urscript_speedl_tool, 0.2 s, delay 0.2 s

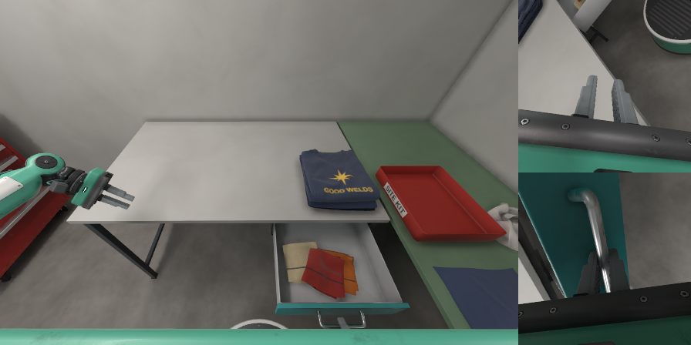R 263 772 83, -1 58 82, 1 82 -58, 12. L -421 496 362, 76 64 -4, -56 63 -54, 20. Base. Head 0 45. Camera 1469, 0 71 71, 100 0 0

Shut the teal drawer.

speedl(in_tool([0.000, -0.020, 0.027, 0.00, 0.00, 0.00]), a=5) # right
rq_move(254) # right
speedl(in_tool([0.002, 0.001, -0.001, 0.00, 0.00, 0.00]), a=5) # left
rq_move(209) # left
set_base([0.000, 0.000, 0.00])
set_head([0.00, 0.00])
